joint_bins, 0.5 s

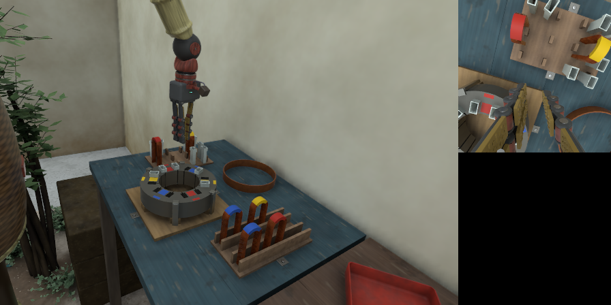R joints -9 37 35 77 0 32 -100, 637 98 152, -1 -1 -100, 94 34 -1, 23. Torso joints 424. Base. Camera 245 -685 509, 55 72 -42, 82 -56 10

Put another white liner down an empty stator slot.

119 157 111 93 129 151 196 45 128 128 128 128
